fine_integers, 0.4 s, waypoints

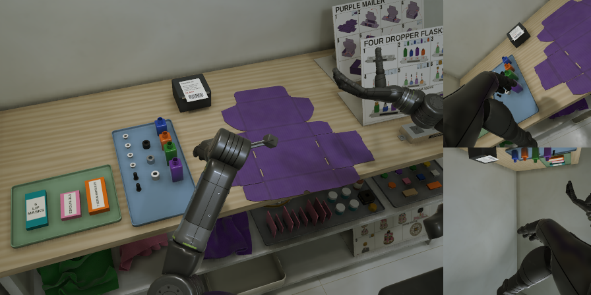R 664 -120 1183, 76 22 62, 13 87 -47, 96, tips 15 -12 123, 21 106 124, 4 106 125, -13 107 122, -28 104 102. L 544 304 1025, 0 0 -100, -100 0 0, 96, tips 15 12 123, 21 -106 124, 4 -106 125, -13 -107 122, -28 -104 102. Base. Camera -89 526 1838, 64 -23 -73, -32 -95 2
66420,-12048,118288,-4029,8159,-3363,9600,1505,-1207,12306,2109,10566,12423,397,10635,12531,-1253,10673,12161,-2815,10441,10220,54401,30373,102531,22209,-22191,-14,9600,1507,1202,12308,2107,-10566,12423,402,-10619,12530,-1250,-10691,12154,-2810,-10437,10222,0,0,0

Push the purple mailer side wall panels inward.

72781,-15503,112030,4128,16683,-309,9600,1492,-1200,12307,2113,10562,12425,393,10631,12533,-1256,10666,12164,-2815,10434,10224,54409,30393,102528,22206,-22185,-5,9600,1507,1202,12308,2107,-10566,12423,402,-10619,12530,-1250,-10691,12154,-2810,-10437,10222,1,0,2
